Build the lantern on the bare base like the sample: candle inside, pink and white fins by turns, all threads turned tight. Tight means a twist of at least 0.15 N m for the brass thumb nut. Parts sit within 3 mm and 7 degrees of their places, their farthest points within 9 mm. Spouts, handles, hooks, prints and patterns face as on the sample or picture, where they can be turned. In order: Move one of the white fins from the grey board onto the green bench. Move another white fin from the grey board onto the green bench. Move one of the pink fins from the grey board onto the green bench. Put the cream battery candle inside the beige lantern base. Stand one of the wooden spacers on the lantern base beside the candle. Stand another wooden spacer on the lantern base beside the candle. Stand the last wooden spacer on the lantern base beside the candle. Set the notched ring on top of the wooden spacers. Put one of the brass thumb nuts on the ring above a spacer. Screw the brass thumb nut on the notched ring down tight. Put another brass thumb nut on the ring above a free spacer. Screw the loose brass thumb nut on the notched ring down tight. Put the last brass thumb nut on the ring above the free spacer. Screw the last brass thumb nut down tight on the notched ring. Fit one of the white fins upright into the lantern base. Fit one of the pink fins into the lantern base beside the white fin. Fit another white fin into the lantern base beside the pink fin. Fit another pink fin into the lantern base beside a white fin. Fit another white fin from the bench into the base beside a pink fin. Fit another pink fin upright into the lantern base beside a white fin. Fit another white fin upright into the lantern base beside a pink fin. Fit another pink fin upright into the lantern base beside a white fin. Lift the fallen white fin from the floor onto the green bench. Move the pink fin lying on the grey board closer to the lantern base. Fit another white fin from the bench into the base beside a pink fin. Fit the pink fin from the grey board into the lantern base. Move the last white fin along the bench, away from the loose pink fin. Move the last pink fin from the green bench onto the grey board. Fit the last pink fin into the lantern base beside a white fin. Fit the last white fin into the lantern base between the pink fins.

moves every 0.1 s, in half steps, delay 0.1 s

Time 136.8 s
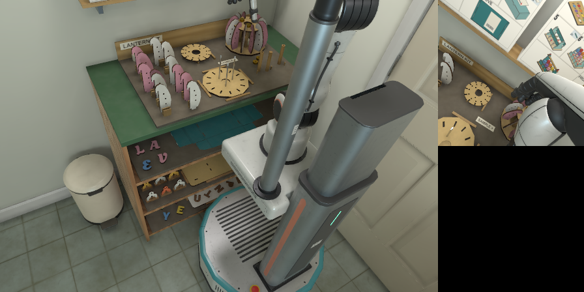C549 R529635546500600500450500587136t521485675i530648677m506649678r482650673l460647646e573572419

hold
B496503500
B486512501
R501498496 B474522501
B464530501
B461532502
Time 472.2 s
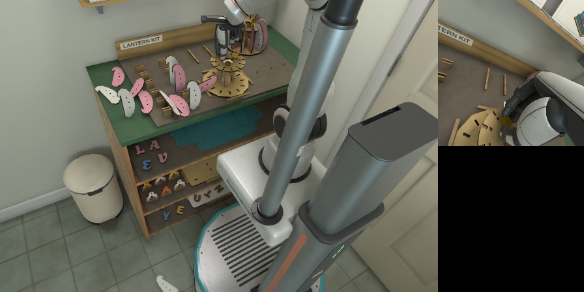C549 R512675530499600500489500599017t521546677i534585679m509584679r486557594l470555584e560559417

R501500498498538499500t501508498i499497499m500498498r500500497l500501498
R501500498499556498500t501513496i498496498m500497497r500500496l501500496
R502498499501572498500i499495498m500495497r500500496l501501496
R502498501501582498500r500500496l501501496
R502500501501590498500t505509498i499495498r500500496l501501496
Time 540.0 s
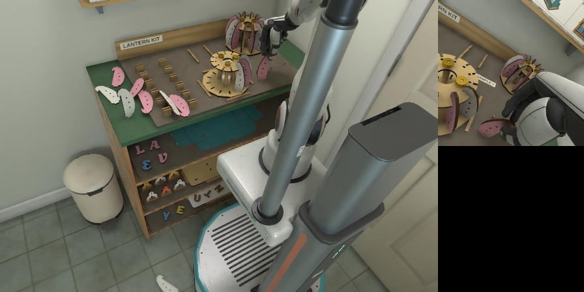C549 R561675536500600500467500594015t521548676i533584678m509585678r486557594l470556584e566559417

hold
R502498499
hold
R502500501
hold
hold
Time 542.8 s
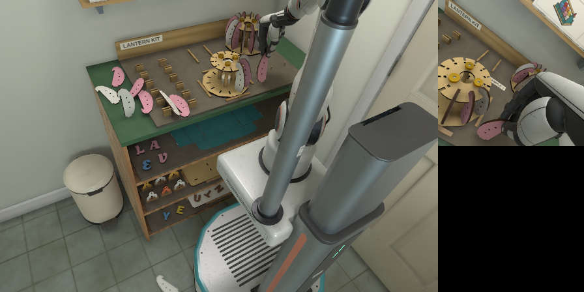C549 R555668526504600496445506583000t521555676i533576678m510577678r486559580l469559572e565559410

R439476418490432499500r500502499
R438478421491432502500
R437482427494432507500
R438488436495434511500
R438494454498432514500
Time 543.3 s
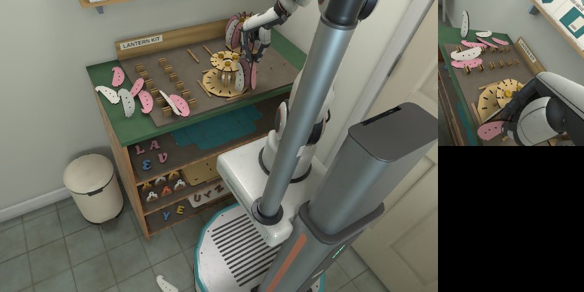C549 R538663506508600496406508534000t521555676i533576678m509576677r486561580l469559572e565558406

R438500475500434516500
R445506498499440518500
R459510516497450518500
R475512524497468512500
R488508522498488506500
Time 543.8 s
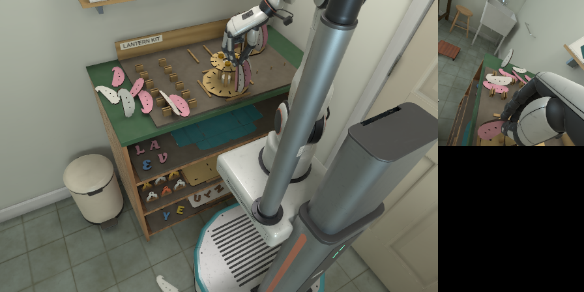C549 R524664503496600499402496481000t521555676i533576678m509576677r486561580l469559572e564560422

R495502511
hold
hold
hold
R502500501499502502500
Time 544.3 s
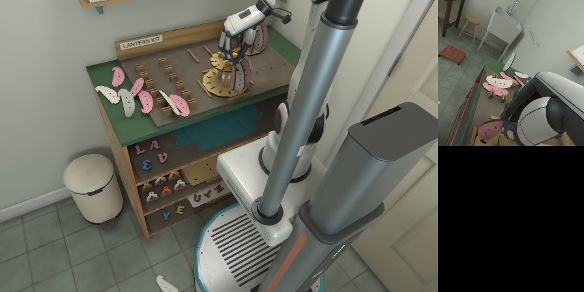C549 R523665506494600498402494479000t521555676i533576678m509576677r486561580l469559572e564560425

R501502504499504502500
R498504506
R499508504
R499510504
R499510504
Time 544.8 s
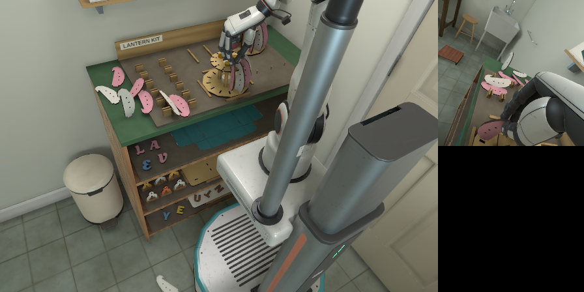C549 R523666507494600498402493481000t521555676i533576678m509576677r486561580l469559572e564561427

R499508504
R501508504
R500512506
R500514506
R500514506
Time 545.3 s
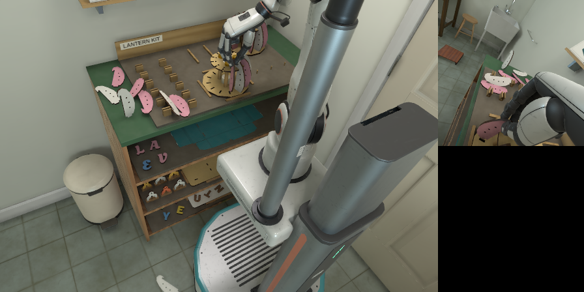C549 R522668508493600497402493481000t521555676i533576678m509577677r486561580l469559572e564561429

R500512506502500501500
R501512504
R501512502
R502514501
R500514500
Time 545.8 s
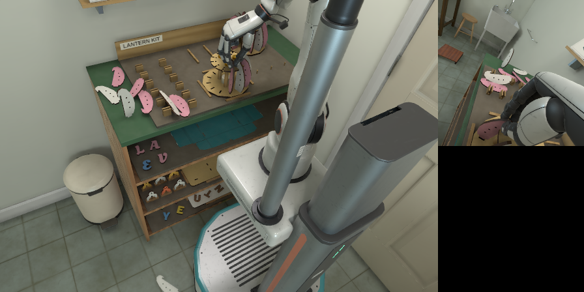C549 R522671509493600498402493481000t521555676i533576678m509577677r486561580l469559572e564562431

R500514500
R502514499
R502514499
R502514499
R501512498
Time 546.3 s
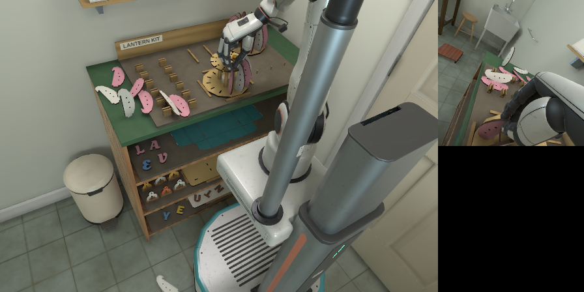C549 R522674510493600498402493481000t521555676i533576678m509577677r486561580l469559572e564562432

hold
R502506499
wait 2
R502510499
R502514499
R502516499
R502514499
R501508496
R501502496t503527489i497487494m498488494
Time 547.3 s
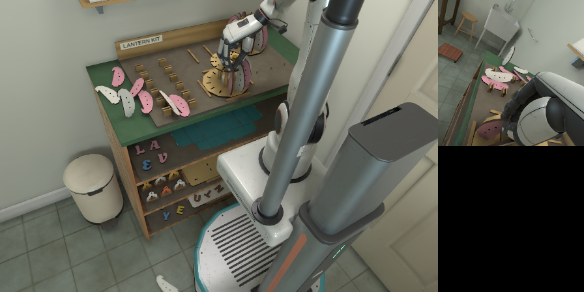C549 R522675510493600498402493481000t521555676i533576678m509576677r486561580l469559572e563562432

Rt501509497i499495498m499496498
R502502499t500499500i500501500m500501500
Ri500501500m501501500
Rt500498500i500502500m501501500
Rt500498500i500502500m500502500
Rt501497500i500503500m500503500
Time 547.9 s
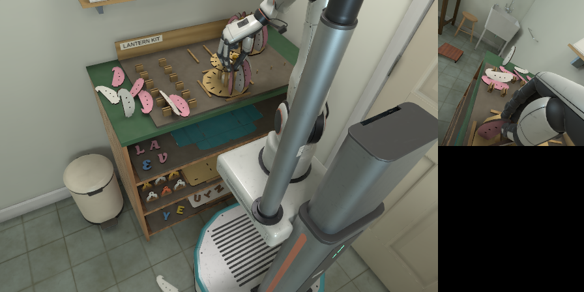C549 R522675509493600498402493481005t521553676i533579678m510579678r486561580l469559572e563562432

Rm500503499
R501496498t501500500i500503500r500499502l500499502
R501488498m500501500r500498506l501497507
R501478498i500501500r500498505l500498505
R501468498t499500500r500498509l501497505
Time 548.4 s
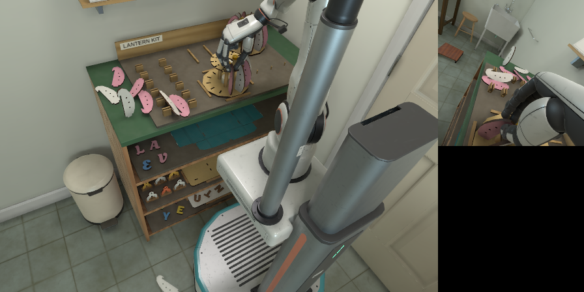C549 R522673509493600498402493481010t522551676i533582678m510582677r486559584l469557576e564562431

R498460499496502499500t500497500i500502499m499502500l501499506
R489464501475516493500r500499507
R477472500454530486500i500502500r500500503l500501504
R465484501444536479500r500500503l500500502
R457492497443538474500l500500502
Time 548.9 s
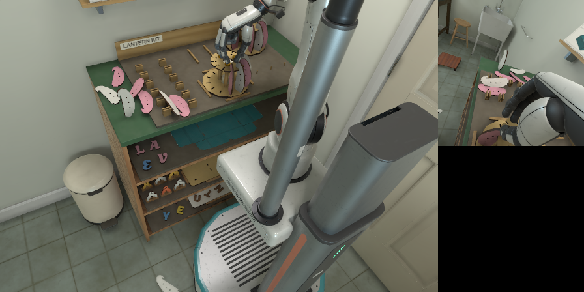C549 R519665508499597477400498497014t522549676i533584678m509584677r486557592l469556583e562564437

R452500493444540471500
R451504491446542469500
R449506491449542466500
R449508489454540463500
R448510486457542460500
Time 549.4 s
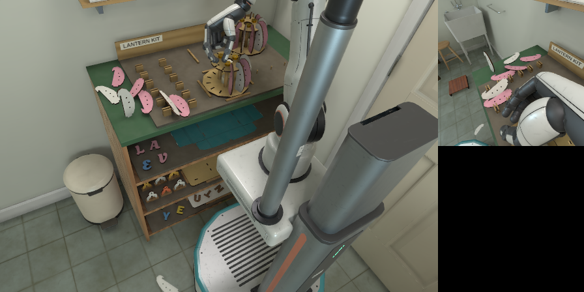C549 R506664504507571430410534526014t522549676i533584678m509584677r486558594l469555585e555571451

R446510484459544458500
R448510484462544457500
R449512482465544453500
R449512482468544450500
R451510481470544449500
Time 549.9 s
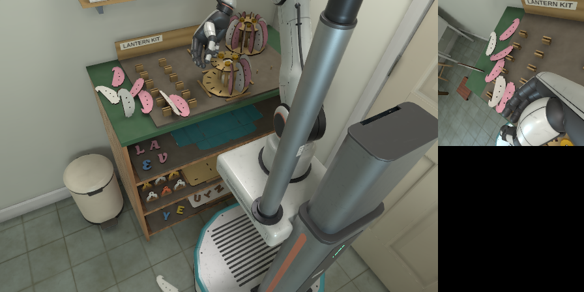C549 R491666499497540408447577535014t522549676i533584678m509584677r486558594l469555585e547577458

R451510481473544447500
R454510479475544446500
R454508479479544445500
R454508477483544446500
R452506477486546444500
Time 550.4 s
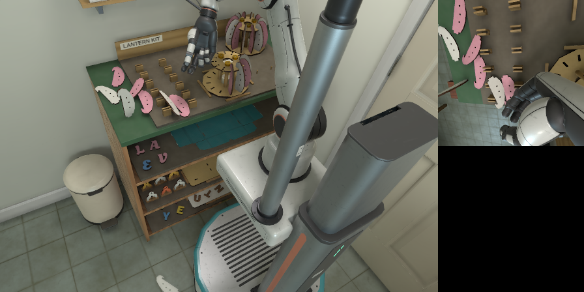C549 R477668494473525407507597524014t522549676i533584678m509584677r486558594l469556585e539579458

R454504477488546443500
R454504477490546444500
R452504477492544444500
R452504477495544443500
R453502475497546441500
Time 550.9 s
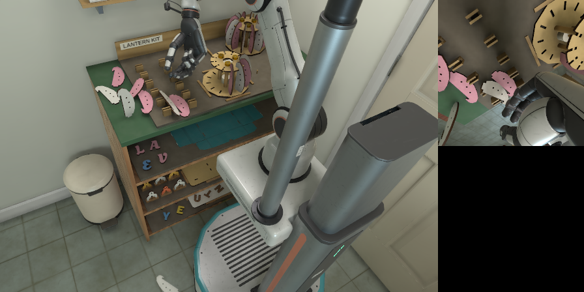C549 R463670488452539422562579501014t522549676i533584678m509584677r486558594l469556585e531581455

R453502475500546444500
R451502475504548445500
R451502475506546446500
R449500474507548444500
R447502474508548446500
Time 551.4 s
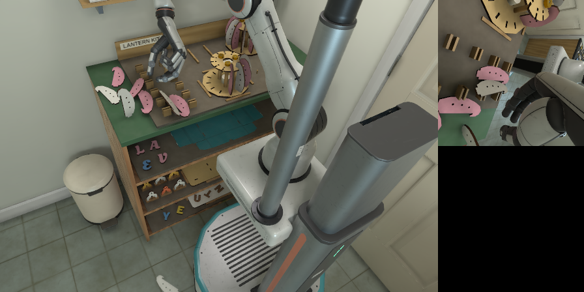C549 R449672483451569447587538468014t522549676i533584678m509584677r486558594l469556585e520585452

R447502473512548447500
R445504475514548448500
R447504475515546450500
R458504480513538460500
R473502486509528473500
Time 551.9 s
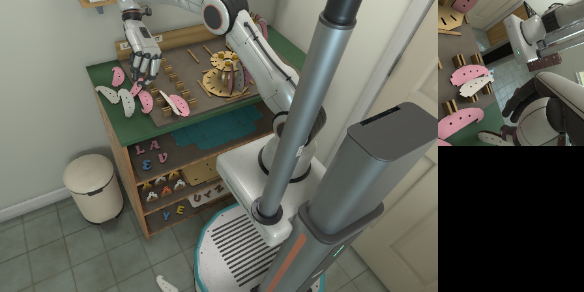C549 R435675478475594475575503434014t522549676i533584678m509584677r486558594l469556585e505599451

R487500494505514489500
R498498499
hold
hold
hold
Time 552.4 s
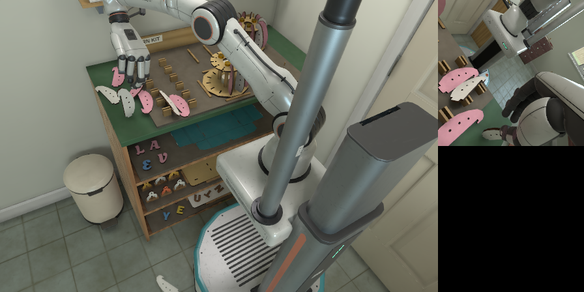C549 R432675477481596481569499427014t522549676i533584678m509584677r486558594l469556585e503601451

hold
R504498501
R506496502
hold
hold
hold
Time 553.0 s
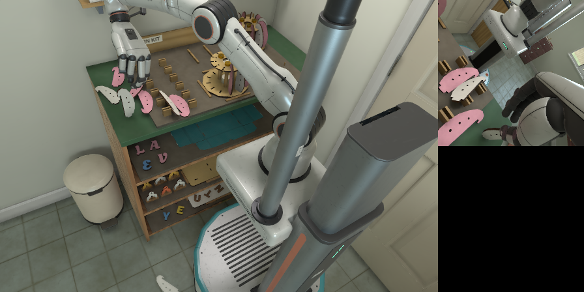C549 R433675477480596481569499427014t522549676i533584678m509584677r486558594l469556585e503601451

R496494493
R490488485
R483484477
R478482473
R476484473
R478490473
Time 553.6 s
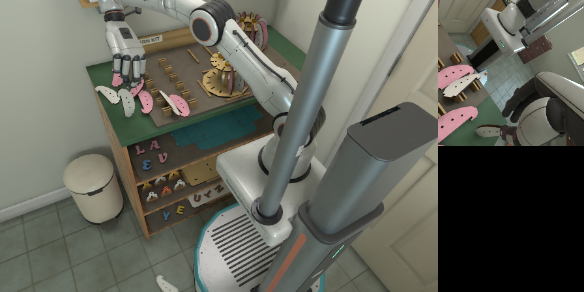C549 R428672472481596481569499427014t522549676i533584678m509584677r486558594l469556585e501603449

R485506479
R492522490500500500500
R499528498
R502524499
R504512499
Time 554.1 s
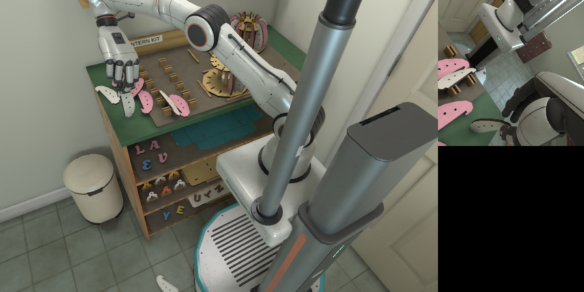C549 R425676469481596481569499427014t522549676i533584678m509584677r486558594l469556585e499605448

hold
hold
Rt500502500i500497500m500498500
R502498499t500504500i500495500m500496500
Ri500495500
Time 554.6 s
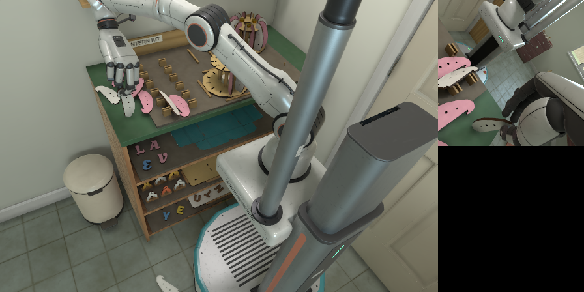C549 R425677469481596481569499427013t522549676i533583678m509583677r486558594l469556585e499605448

Rt500503501i500495500m500496501
Rt500503501i500495500m500496501
Rt500504500i500494500m500495500
Rt500501500i500497500m500494500
Rt500508497i499497498m500497498r500500499l501500499
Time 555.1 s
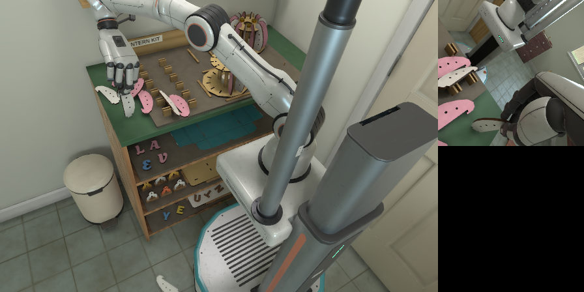C549 R425677469481596481569499427003t522553678i534576679m509578679r486558594l469556585e499605448

Rt501516495i498494497m500495497r500500496l501501496
Rt502523492i498492496m500494495
Rt502520493m499492496r500500496l501501496
R504492499i498490496r500500496l501501496
R504484499m499491496r500500496
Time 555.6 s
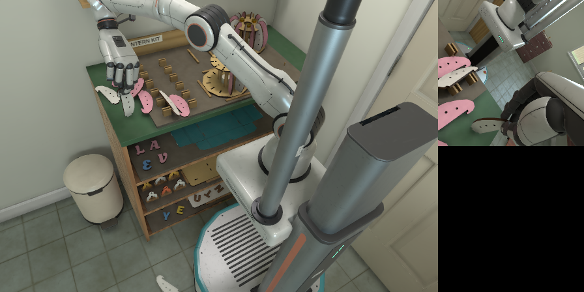C549 R425677469481596481569499427001t522555676i534577678m509578678r486558589l470557580e499605448

R502474499r500501496l500501497
R502468499r500501496l500501497
R502462499
R502458499r499501496l500501497
R502472499
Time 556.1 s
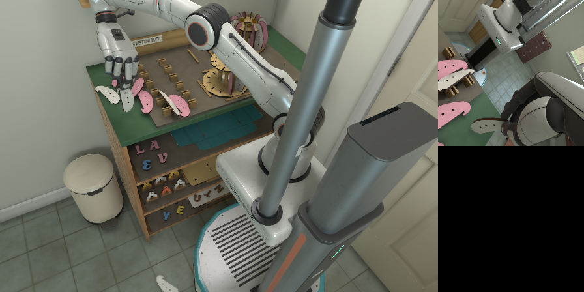C549 R425670469481596481569499427001t522555676i534577678m509577678r486558584l470558575e499604448

Rr499501497l500501497
hold
Rr500502498
hold
hold
R504498499
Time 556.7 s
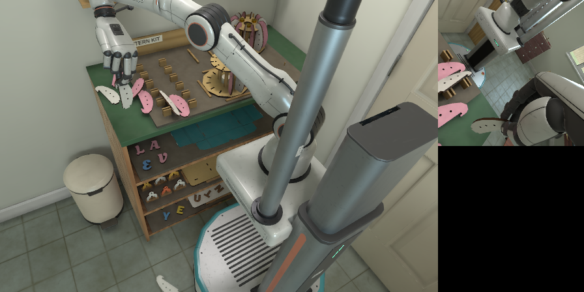C549 R425667469481596481569499427001t522555676i534577678m509577678r486561580l469559572e499604448

R507498498
hold
R504496499
hold
hold
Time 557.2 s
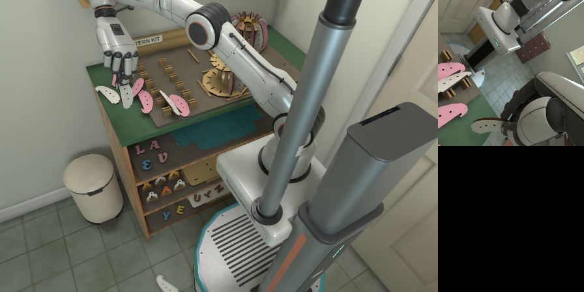C549 R425667469481596481569499427001t522555676i534577678m509577678r486561580l469559572e499604448

R514498502497490510500t503528489i497485494m499486493l500500501
R527498507494478521500t504535485i496481492m499483491
R543496516490464537500t504536484
R553498518490452547500m498483491l501500500
R557500519491448549500t504536484
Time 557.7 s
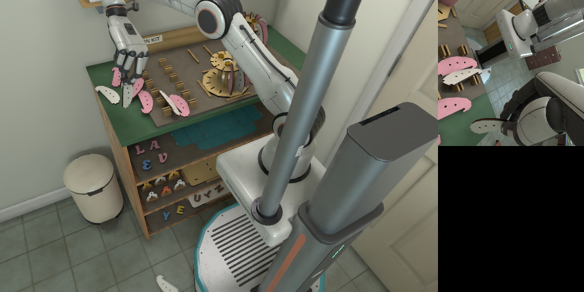C549 R432667471464588468583514446000t522556676i535575678m510577678r486561580l469559573e509591447

R556500521493446550500
R554500523495446550500
R555500521497448549500
R555502521499448549500
R553500520501448550500
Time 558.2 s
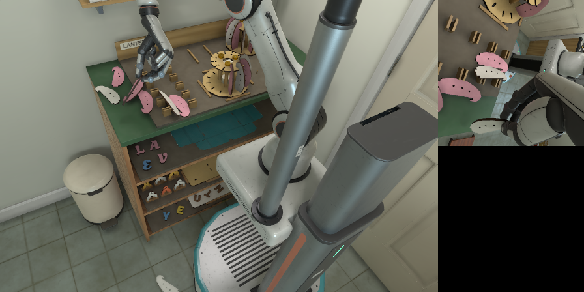C549 R445667475450563441583555488000t522556676i535576678m509577678r486561580l469559573e524578445

R550500522505446551500
R550498522509448552500
R551498520511450551500
R551498518513448551500
R549496517518450548500
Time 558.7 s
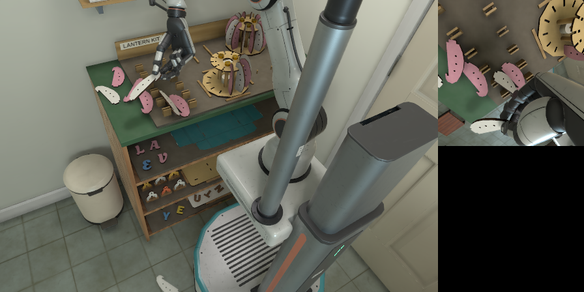C549 R458666480459544420543587525000t522556676i535576678m509577678r486561580l469559573e536572444

R549494519523450547500
R551492518526450548500
R552494516529452547500
R554492516533452546500t506536484
R554490514538452543500
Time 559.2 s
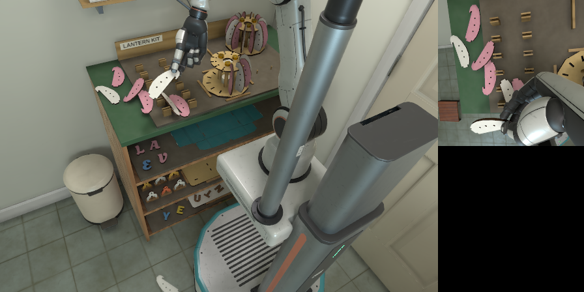C549 R473665485478549416483583553000t522556676i535576678m509577678r486561580l469559573e546567439

R555488512541456540500
R555488512544456537500
R557488511549456532500
R558488509552458528500
R560488510555458525500
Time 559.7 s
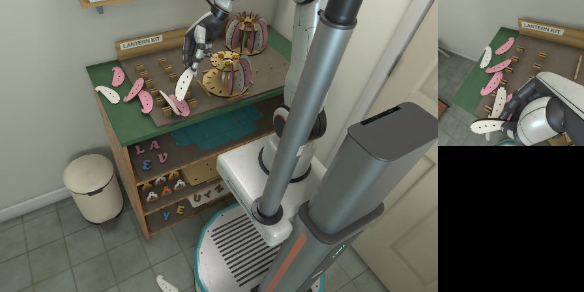C549 R488664490489576436435543563000t522556676i535576678m509577678r486561580l469559573e557561426

R560490510559460518500
R558490507563462513500i494481492
R556492507564464507500
R554496508565466499500
R551498509564470492500
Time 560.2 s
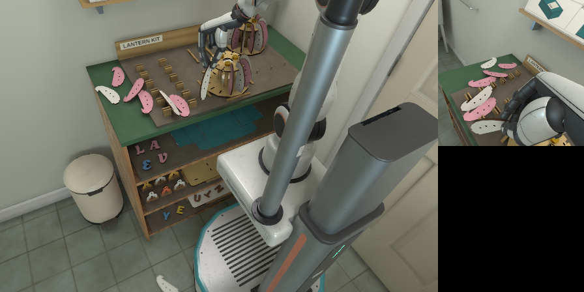C549 R503663496495599486412502548000t522556676i534576678m509577678r486561580l469559573e566559403

R546502514564472486500
R536506520557478482500
R524510525537486485500
R514508524514494493500
R508504517502498499500
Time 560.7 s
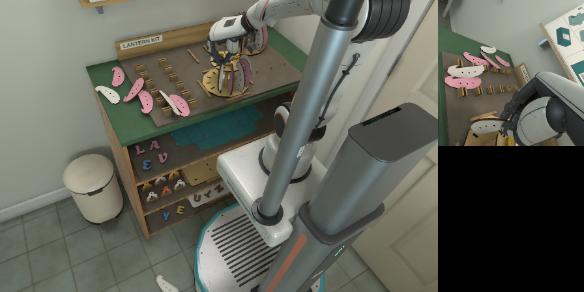C549 R512665504504596528405495531000t522556676i534576678m509577678r486561580l469559573e569560391

hold
R500500500
hold
hold
R499500504
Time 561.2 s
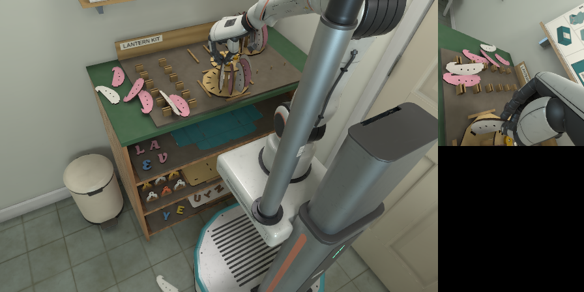C549 R512665504504596527405495531000t522556676i534576678m509577678r486561580l469559573e569560392

R498502508499500502500
R498506508
R501508504
R503508505
R503508505
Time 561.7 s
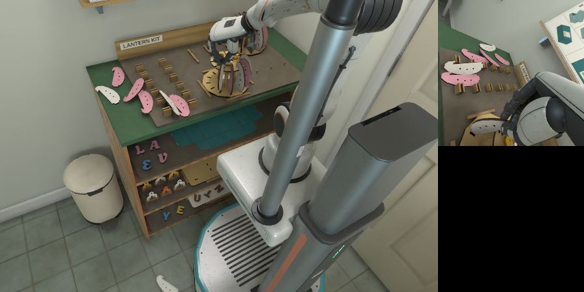C549 R512667506503596527405494531000t522556676i534576678m509577678r486561580l469559573e568559394

R503508505
R503512505
R504514507
R504514507
R502512507
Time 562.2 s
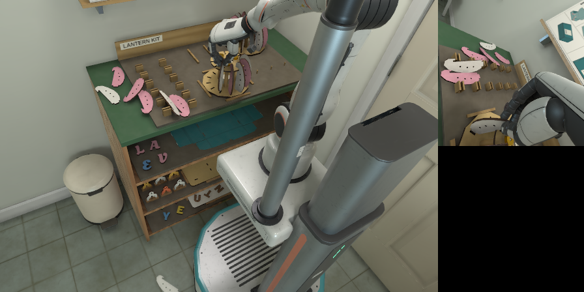C549 R512669507503596527405494531000t522556676i534576678m509577678r486561580l469559573e567559397

R502512507
R505514505
R503514503
R501514502
R502514501
